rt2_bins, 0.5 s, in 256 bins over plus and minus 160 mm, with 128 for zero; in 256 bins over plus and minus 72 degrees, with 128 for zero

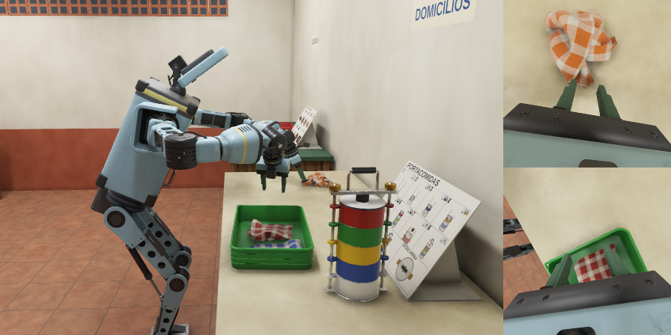R 471 -373 148, 10 39 -92, 94 -34 -4, 60. L 683 97 48, 43 -2 -90, -3 -100 0, 38. Base. Camera 264 -1730 580, 9 96 -25, 100 -9 0

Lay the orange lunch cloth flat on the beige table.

0 130 208 127 151 120 143 117 131 128 111 128 128 128 167 128 128 128
